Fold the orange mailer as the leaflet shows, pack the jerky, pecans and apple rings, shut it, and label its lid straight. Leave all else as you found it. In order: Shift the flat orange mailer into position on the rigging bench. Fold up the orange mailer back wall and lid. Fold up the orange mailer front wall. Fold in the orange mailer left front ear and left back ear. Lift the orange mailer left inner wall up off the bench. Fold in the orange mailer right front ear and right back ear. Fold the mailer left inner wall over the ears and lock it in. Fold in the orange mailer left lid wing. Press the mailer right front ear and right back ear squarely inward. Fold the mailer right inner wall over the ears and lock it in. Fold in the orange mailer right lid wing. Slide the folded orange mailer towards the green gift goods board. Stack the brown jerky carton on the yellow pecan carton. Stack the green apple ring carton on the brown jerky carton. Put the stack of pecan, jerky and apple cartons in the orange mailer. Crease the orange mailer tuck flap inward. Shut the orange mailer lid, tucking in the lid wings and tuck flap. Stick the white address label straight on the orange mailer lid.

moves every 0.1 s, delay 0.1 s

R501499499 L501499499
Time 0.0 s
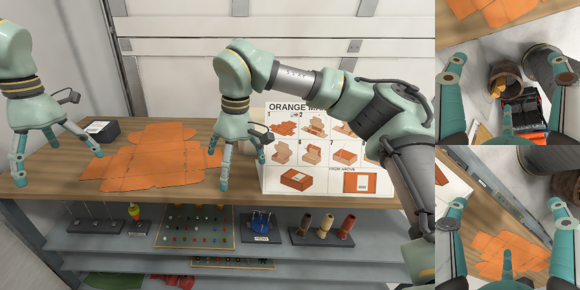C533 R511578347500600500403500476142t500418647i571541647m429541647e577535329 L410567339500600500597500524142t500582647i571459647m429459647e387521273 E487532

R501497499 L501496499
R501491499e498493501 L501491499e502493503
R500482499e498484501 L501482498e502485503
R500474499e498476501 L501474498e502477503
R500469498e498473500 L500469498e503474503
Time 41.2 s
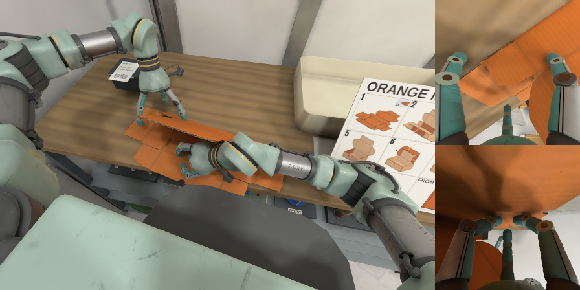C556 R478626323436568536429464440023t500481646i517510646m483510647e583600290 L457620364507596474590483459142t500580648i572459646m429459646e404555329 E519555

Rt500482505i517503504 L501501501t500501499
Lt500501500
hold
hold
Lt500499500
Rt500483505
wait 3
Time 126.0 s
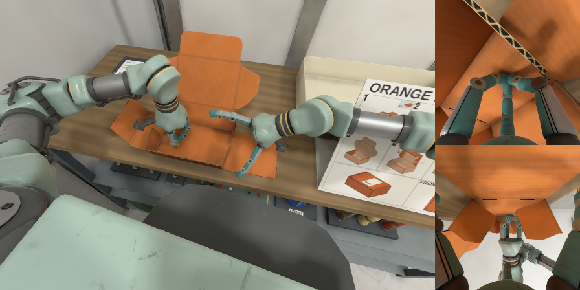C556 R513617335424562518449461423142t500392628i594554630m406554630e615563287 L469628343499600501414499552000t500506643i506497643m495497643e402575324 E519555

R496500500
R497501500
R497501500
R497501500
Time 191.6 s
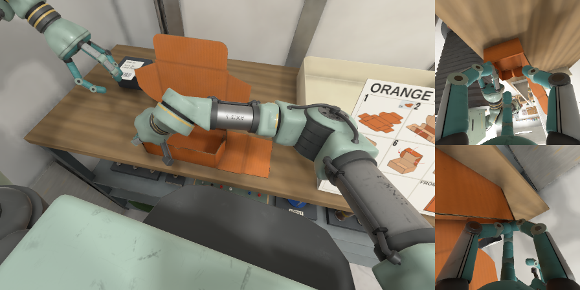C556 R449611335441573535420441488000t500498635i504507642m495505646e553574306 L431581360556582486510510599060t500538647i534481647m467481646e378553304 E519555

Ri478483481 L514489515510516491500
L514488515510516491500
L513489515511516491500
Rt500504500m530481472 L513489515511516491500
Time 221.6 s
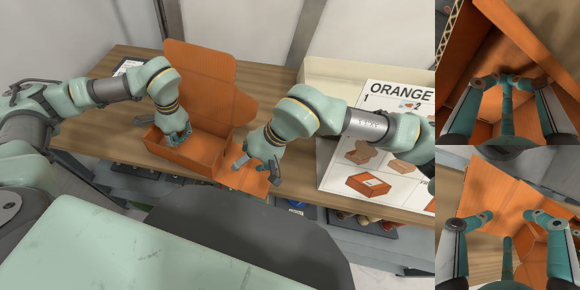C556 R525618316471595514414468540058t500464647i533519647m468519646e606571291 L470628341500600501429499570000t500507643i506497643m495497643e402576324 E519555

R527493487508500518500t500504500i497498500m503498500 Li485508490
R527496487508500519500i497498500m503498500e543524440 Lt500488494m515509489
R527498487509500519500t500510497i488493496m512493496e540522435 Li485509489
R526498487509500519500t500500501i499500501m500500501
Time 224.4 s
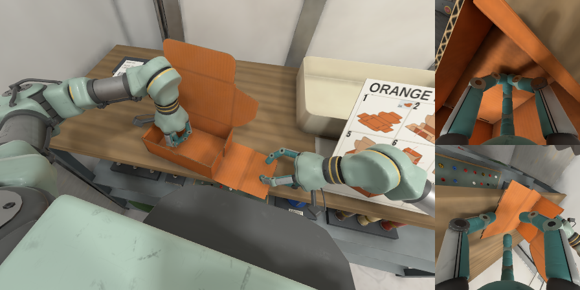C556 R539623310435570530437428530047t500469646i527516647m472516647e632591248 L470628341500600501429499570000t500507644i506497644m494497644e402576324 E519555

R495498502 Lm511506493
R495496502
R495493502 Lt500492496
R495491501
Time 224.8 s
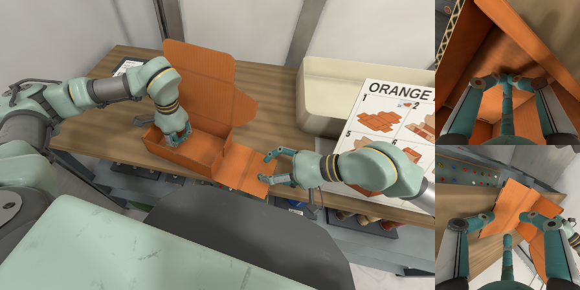C556 R538622311435570530436429530050t500465647i527516647m472516647e631591251 L469628341500600501429499570000t500507644i506497644m494497644e402576324 E519555

R495488501t500504500
R495486502t500506500 Lt500491496
R493484502t500507499 Li488507492m512507492
R491483503t500509499 Lt500490495
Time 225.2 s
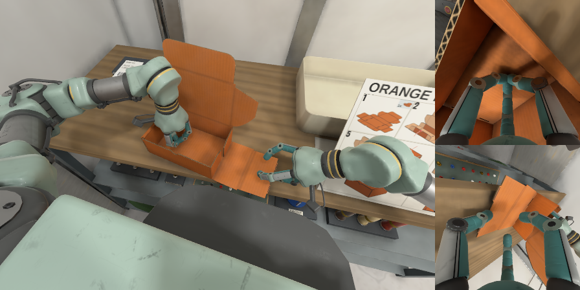C556 R537617311436571530436429530051t500462648i527516647m472516647e630589253 L469628341500600501429499570000t500507644i506497644m494497644e402576324 E519555

R489482505t500510498e496493515 Li487507492
R486482506t500511498
R484483507t500512498
R481485508t500512498
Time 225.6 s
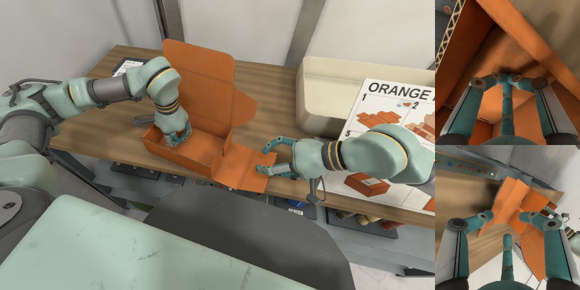C556 R535612312436571530436430531050t500465647i527516647m472516647e630586258 L469628341499600501429499570000t500507644i506497644m494497644e401576324 E519555

R482489508t500509498
R494497502 Li488506492
R508505496t500498501 Lt500491496
R518512491t500495502
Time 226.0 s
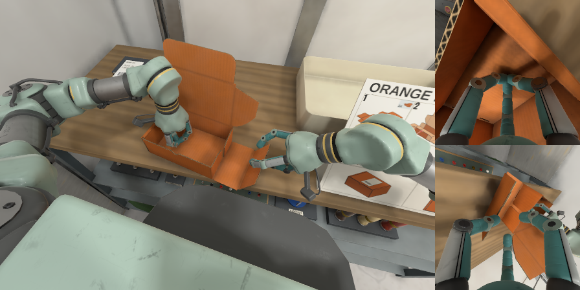C556 R532608313436570530436429530042t500477644i527516647m472516647e628585263 L470628341500600501429499571000t500507643i506497644m494497644e402576324 E519555

R521516489t500493502
R519521489t500494501
R515524492
R509524495t500498500
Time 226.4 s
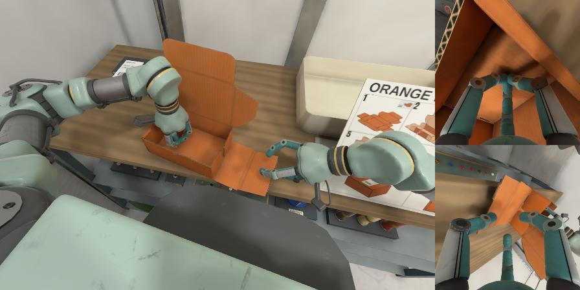C556 R539617310435570530437428529047t500469646i527516647m472516647e632588250 L470628341500600501429499570000t500507644i506497644m494497644e402576324 E519555

R504521498 Lm511506493
R501513499e499503497 Li489506493
hold
hold
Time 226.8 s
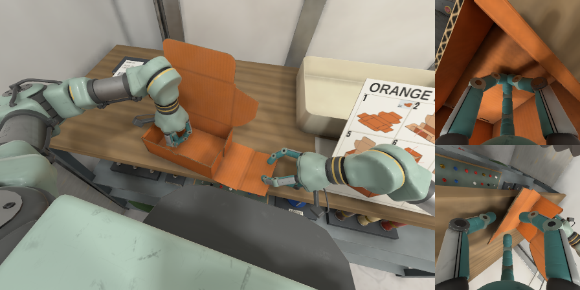C556 R540622309435570530437428530047t500468646i527516647m472516647e632590247 L470628341500600501429499570000t500507644i506497644m494497644e402576324 E519555

hold
R495499502
R491499504
R488500505
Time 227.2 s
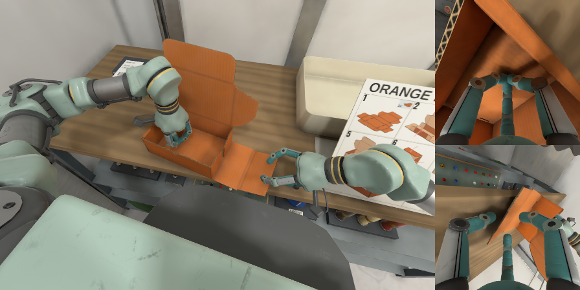C556 R539622310435570530437428529047t500468646i527516647m472516647e632591249 L470628341500600501429499570000t500507644i506497644m494497644e402576324 E519555

R488500505 Lt500492496
R488500505
R488500505
R488499505
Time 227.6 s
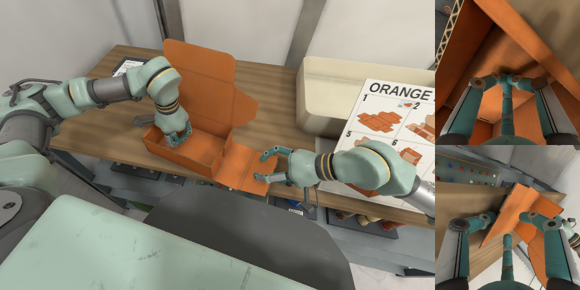C556 R535623312435570530437428530047t500468646i527516647m472516647e629592252 L470628341500600501429499570000t500507644i506497644m494497644e402576324 E519555

R488499505 Lt500491496
R488499505
R488498505
R489495505
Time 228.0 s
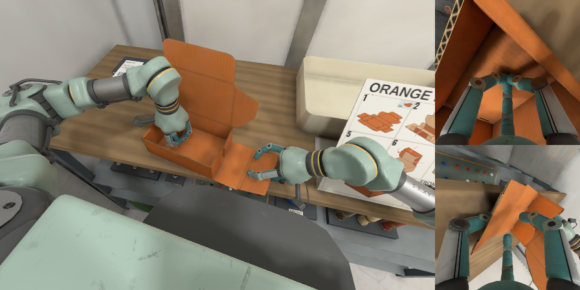C556 R531623314435570530437428530047t500468646i527516647m472516647e626594256 L470628341500600501429499570000t500507644i506497644m494497644e402576324 E519555

R491493504 Lt500492496
R492491504
R492489503
R491488503500500499500
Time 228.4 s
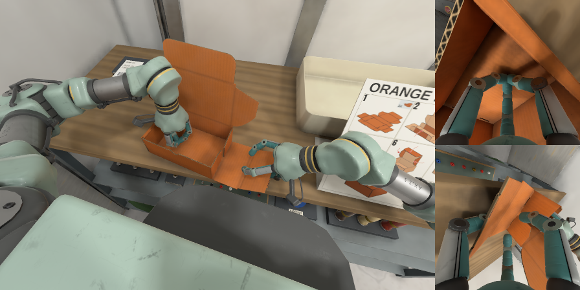C556 R527620315435570530437428530048t500467647i527516647m472516647e624594261 L470628341500600501429499570000t500507644i506497644m494497644e402576324 E519555

R490488503499500498500
R490487504499500498500e492489520
R491488504499500498500t500502500
R494491503
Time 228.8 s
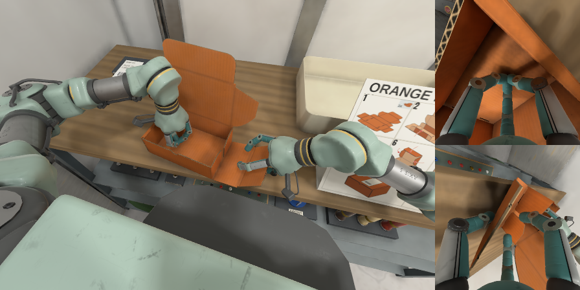C556 R524616317437572529435430530049t500466647i527516647m472516647e621592266 L470628341500600501429499570000t500507644i506497644m494497644e402576324 E519555

R496496501500500499500t500503500
hold
Rt500504500
Rt500504499 Lt500491496
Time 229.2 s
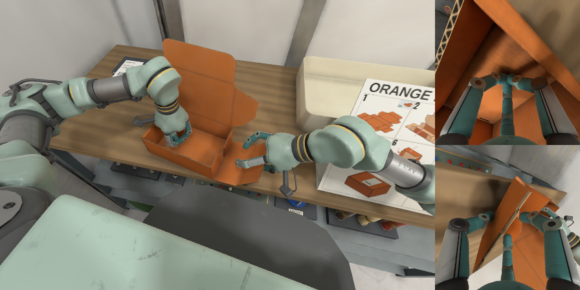C556 R523615317438573529434431531049t500466647i527516647m472516647e620590270 L470628341500600501429499570000t500507644i506497644m494497644e402576324 E519555

R498499500t500504499
R494496502499500499500
R489493505499500497500t500503499
R484492507498500495500
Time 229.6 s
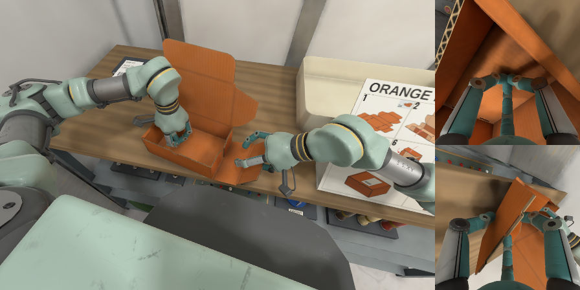C556 R522614318438573529434432531048t500468647i527516647m472516647e619590271 L470628341500600501429499570000t500507644i506497644m494497644e402576324 E519555

R482492508498500494500 Lt500492496
R482492508497500494500
R482491508497500493500
R482492508496500493500
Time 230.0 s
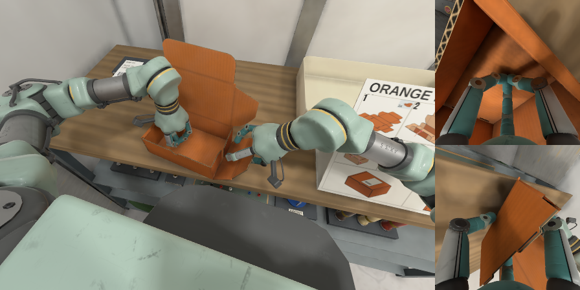C556 R516611320444579526429438533047t500469646i527516647m472516647e613585280 L470628341500600501429499570000t500507644i506497644m494497644e402576324 E519555

R481493508496500492500
R482495508496500492500t500501500
R483496507496500492500
R484498506496500492500
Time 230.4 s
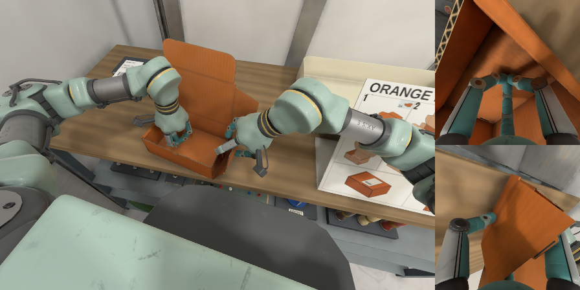C556 R510609323453585522423448536047t500469646i527516647m472516647e604578291 L470628341500600501429499570000t500507643i506497644m494497644e402576324 E519555

R486498506497500493500t500501500
R487499506497500493500
R488500505498500494500
R492500503498500496500t500501500
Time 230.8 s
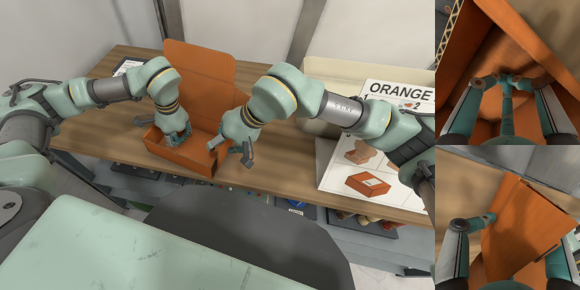C556 R505609326461590518418457538047t500468647i527516647m472516647e595572298 L470628341500600501429499570000t500507643i506497644m494497644e402576324 E519555

hold
hold
Rt500501500i501500500 Lt500491496
Ri501500499
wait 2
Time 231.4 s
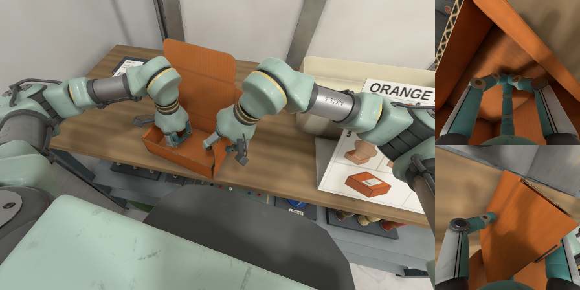C556 R503609326464592517417460539048t500468647i528516646m472516647e591569300 L470628341500600501429499570000t500506644i506497644m494497644e402576324 E519555

R509495496503500505500t500492500i507504500m493504500 Lt500492496
R518489491505500510500t500481499i514508500m484509499
R527484488506500514500t500480499e543515472 Li490506493m510506493
R529481486507500515500t500485499m492505500e544518467
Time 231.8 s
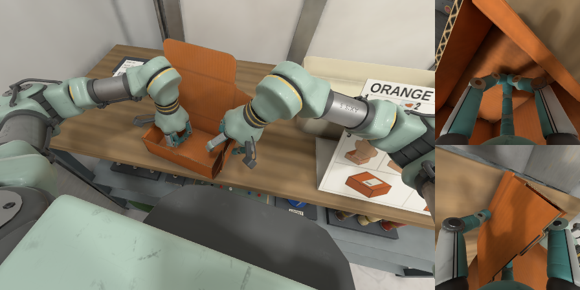C556 R508606324455587521421450537077t500451646i538522646m460523646e600573294 L470628341500600501429500571000t500506643i506496644m494496644e402576324 E519555

R530479485507500516500i503502500m498501500e542526461 Li489506493m511507493
R532479484507500515500t500503500e538531457 Lt500491496i487508492m513508492
R537484483t500507500e537519459 Lt500489494i486509490m514509490
R542491480e535503462
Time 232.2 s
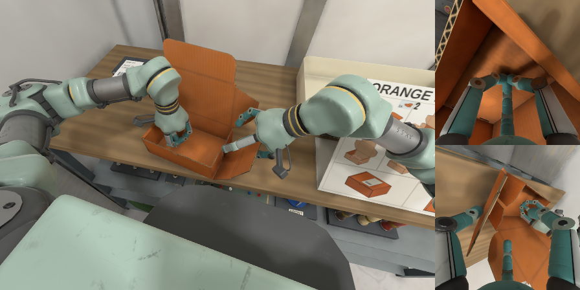C556 R518599319441576527431435532083t500447646i541524646m458524646e612580284 L470628341500600501429499571000t500506643i506496644m494496644e402576324 E519555

R545496478499500497500 Lt500490495i486508491
R547501477497500494500 Lm514508491
R545506479497500494500
R541513481497500496500
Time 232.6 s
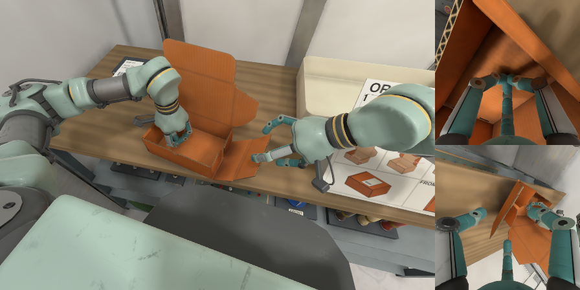C556 R535598312444578527429438533080t500451646i541524646m458524646e625579270 L470628341500600501429499570000t500506643i506497643m494496643e402576324 E519555

R532524484499500498500
R523531488500500500500
R510533494501499501500 Li487508491m513508491
R501529500
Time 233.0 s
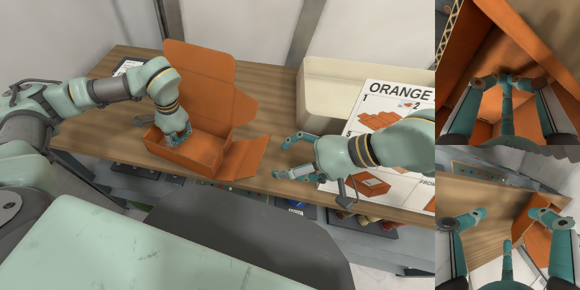C556 R546607306445579526428439534080t500451646i541524646m458524646e633581255 L470628341500600501429499570000t500506643i506497644m494497644e402576324 E519555

R497519502
hold
hold
hold
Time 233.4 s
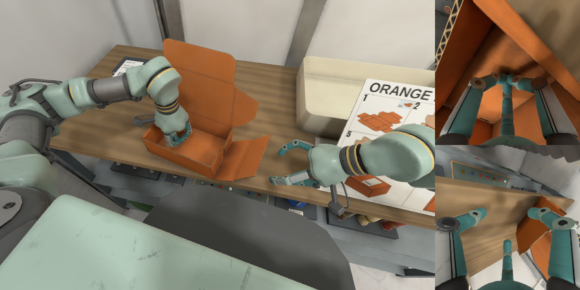C556 R546614307444579526428439533080t500451646i541524646m458524646e633586251 L470628341500600501429499570000t500506643i506497643m494496644e402576324 E519555

R489498504500501501500
R479497509501501502500e488505520
R472496512501500502500 Li487507492
R472495513501500502500
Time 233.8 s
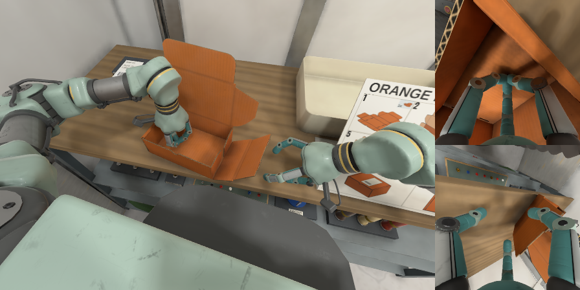C556 R541614309443578527429437533080t500451646i541524646m458524646e631587255 L470628341500600501429499570000t500506643i506497643m494497644e402576324 E519555

R475490511
R477483510
R479479510
R478479510500500499500 Lt500491496m512507492
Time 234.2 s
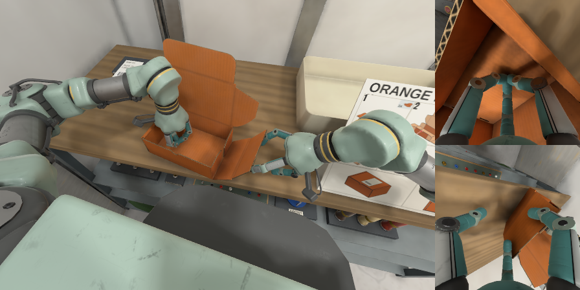C556 R532609313442577527430436533080t500451646i541524646m458524646e625588265 L470628341500600501429499570000t500506643i506497644m494496644e402576324 E519555

R477480510499500497500
R476482510498500495500
R475484511497500494500
R473487512496500493500 Li488507492
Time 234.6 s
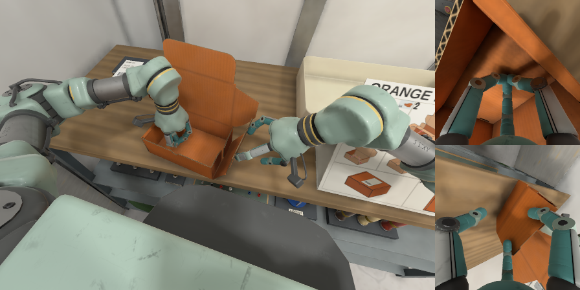C556 R523603317446580525427440534080t500451646i541524646m458524646e617583277 L470628341500600501429499570000t500506643i506496644m494496644e402576324 E519555

R472490513496500493500t500501501
R472493513497500492500i500500501
R474496512497500492500
R476499511497500492500
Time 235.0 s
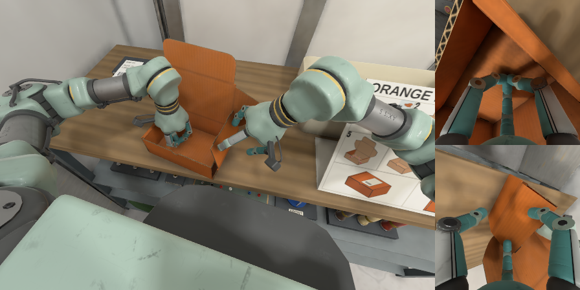C556 R513600322454586521422449536080t500452647i542523647m458524646e605575291 L470628341500600501429499570000t500506643i506496644m494496644e402576324 E519555

R478502509496500493500i500501500 Lt500492496
R480504508496500493500 Lm511507493
R482506508497500492500 Li489507493
R484508507497500491500 Li488507492
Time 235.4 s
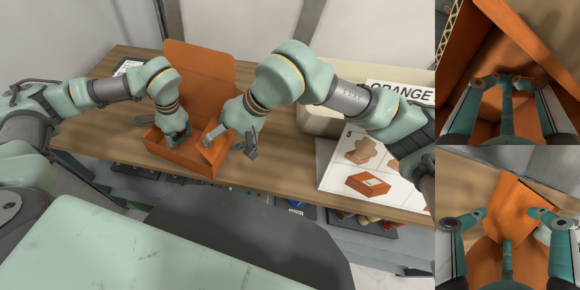C556 R505601325463591517417459539079t500452647i541523647m458524646e593569299 L470628341500600501429499570000t500506643i506496644m494496644e402576324 E519555

R486512506496500491500i501502500 Lt500491496m512507492
R489515505496501492500
R492518504497501493500i501503500
R494518502498500494500
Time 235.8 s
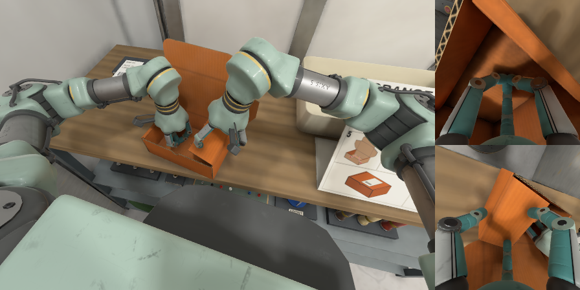C556 R501606328473595512414470541079t500452647i541523647m458524646e584565304 L470628341500600501429499571000t500506643i506496644m494496644e402576324 E519555

R497512501 Lt500492496
R499506500 Li489507493m511507493
Ri500499500m500501501
hold
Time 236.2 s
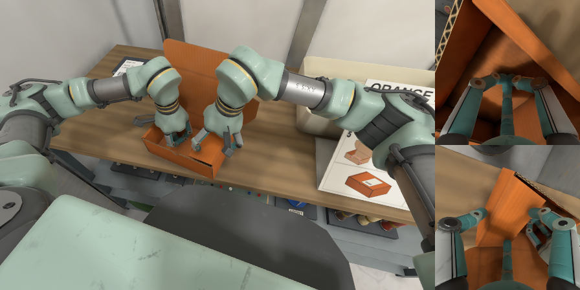C556 R499610328477597511412475541080t500452647i542525647m458524646e580565305 L470628341500600501429499571000t500506643i506496644m494496644e403576324 E519555

hold
R502506498
R504512498
R506517497
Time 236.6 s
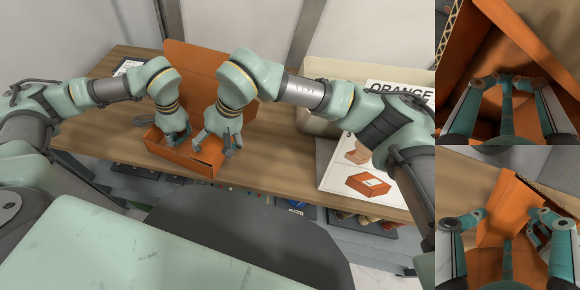C556 R500611328477597511412474541080t500452647i542525647m458525647e580566305 L470628341500600501429499571000t500506643i506496644m494496644e403576324 E519555

R506515497m501499500
R505510497
hold
R501501499i499499500
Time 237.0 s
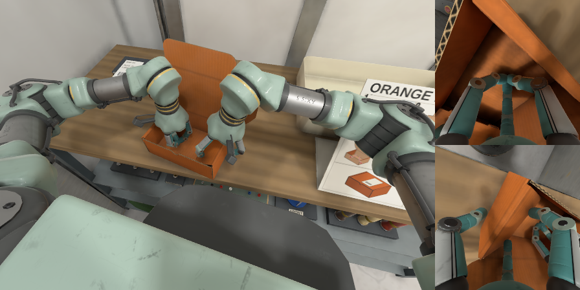C556 R501616327477597511412474541080t500452647i542525647m458525647e582570303 L470628341500600501429499571000t500506643i506496644m494496644e402576324 E519555

hold
hold
Ri499499500
R500497500t500505500i496497500m504497500
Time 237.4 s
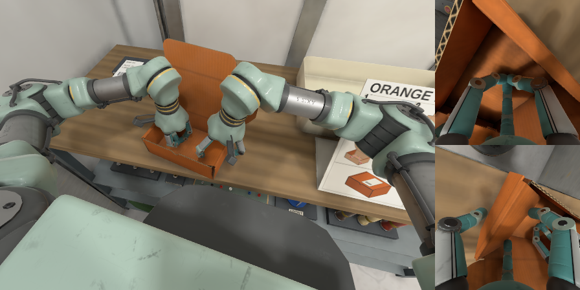C556 R501617327477597511412474541080t500452647i542524647m459525647e582570303 L470628341500600501429499571000t500506643i506496644m494496644e402576324 E519555

R498494501
R497491503t500505500i496497500
R496492503t500505500i496497500m504497500
R498494503t500501500i496497500m504497500
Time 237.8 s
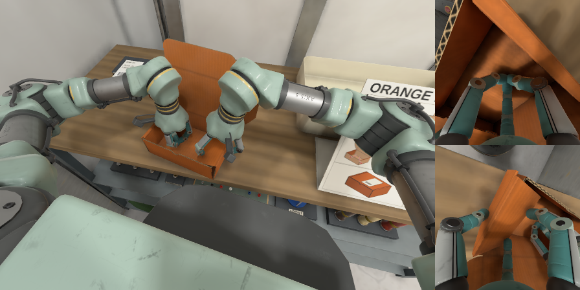C556 R501615328477597511412475541073t500456647i538522647m462523647e581569304 L470628341500600501429499571000t500506643i506496644m494496644e402576324 E519555

R500498502i496497500m505497500
R503501501i496497500m505497499
R504504500i496497500m505497500
R505506499i496497500m505497500
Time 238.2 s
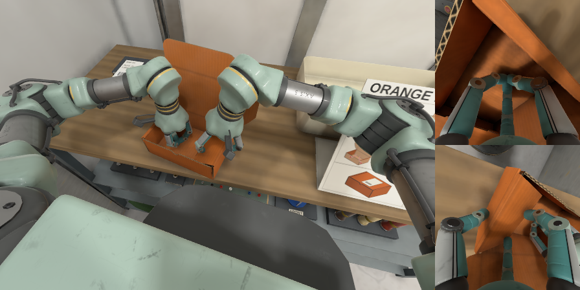C556 R501614329477597511412474541066t500456647i535520647m466520647e581568304 L470628341500600501429499571000t500506643i506496644m494496644e402576324 E519555

R505507499i495497500m504497500
R505507499i495497500m505497500
R505507500i495497500m505496500
R505507499
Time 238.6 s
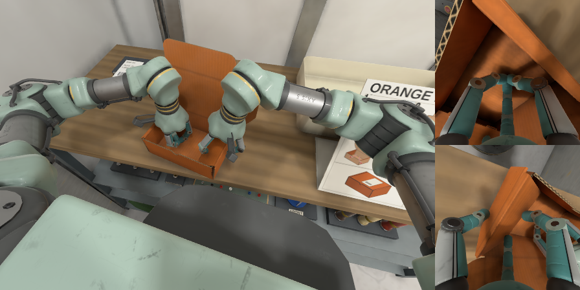C556 R502617329477597511412474541060t500457647i531519647m470519647e582570303 L470628341500600501429499571000t500506643i506496644m494496644e403576324 E519555

R505507499i495496499m505495499e503500499
R505506499i495496499m505495499e503500499
R505505500i495496499m505495499 Li488507492
R505505499m505496500
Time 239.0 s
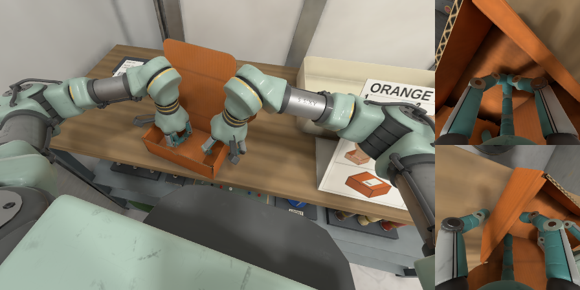C556 R503619329477597511412474541054t500457647i527516647m474517647e584570303 L470628341500600501429499571000t500506643i506496644m494496644e403576324 E519555

R505505499i496497500m505496500
R505505499i496497500m505496500 Lm512507492
R505504499i496497500m506495499
R505504499i495496500m506495499
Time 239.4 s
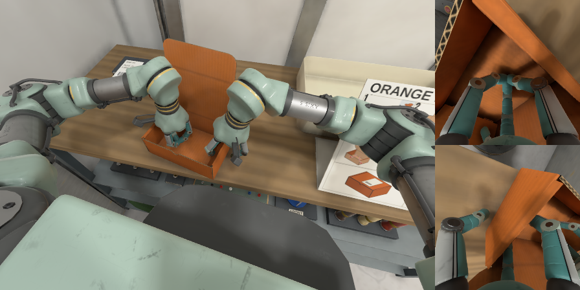C556 R505621329477597511412474541048t500457647i523515647m479514648e585572302 L470628341500600501429499571000t500506643i506496644m494496644e403576324 E519555

R506504499
R506505499i494495499m505494499
R507504498i494495499m505494499
R506504499499500499500i493494499m501496499
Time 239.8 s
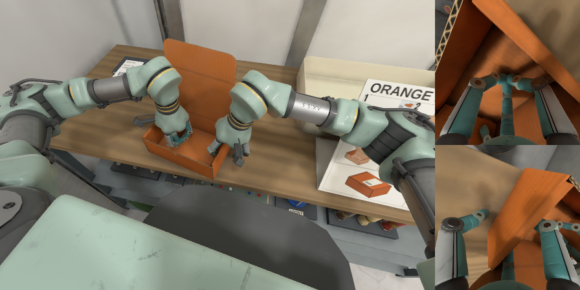C556 R506622329477597511412474540045t500457647i522514648m482514648e586573301 L470628341500600501429499571000t500506643i506496644m494496644e403576324 E519555

R505504500499500498500m500496499
Ri493493498
Ri492493498
R503502500499501499500i492493498
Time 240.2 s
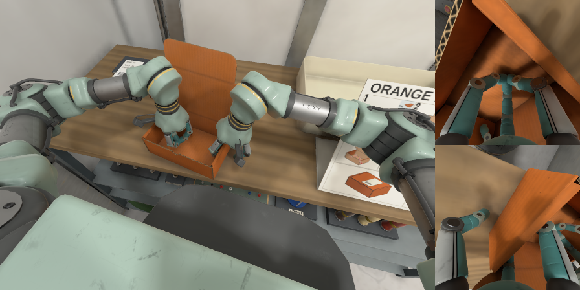C556 R507623329478597511412475540043t500457647i519514649m483514647e587573301 L470628341500600501429499571000t500506643i506496644m494496644e403576324 E519555

Ri492492498
Ri492492498
Rt500505499i492491495m504494498
Rt500518495i478483485m518486489
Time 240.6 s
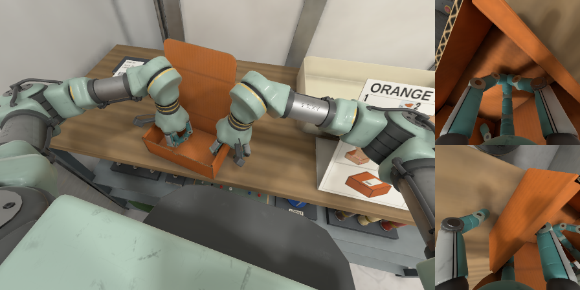C556 R507623330478597510412476541041t500457647i516513649m483514647e586573301 L470628341500600501429499571000t500506643i506496644m494496644e403576324 E519555

Rt500528491i466477473m530479478
Rt500527489i465476468m532478473
Rt500518492i472480474m525482478 Lt500492496m512508492
Rt500517493i471482475m526484479 Li487508492m513508492
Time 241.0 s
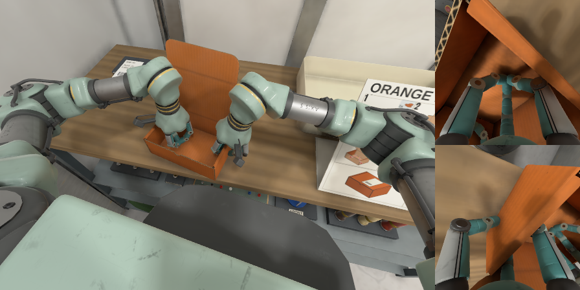C556 R507624329478597510412476541007t500478641i504503642m494503640e586573301 L471628341500600501429500571000t500505643i505496643m494496643e403576324 E519555

Lt500491496
Ri470484474m527486478
Rt500517492i469484472m528486477
Rt500517492m529487476 Lt500492496i488508492m512508492
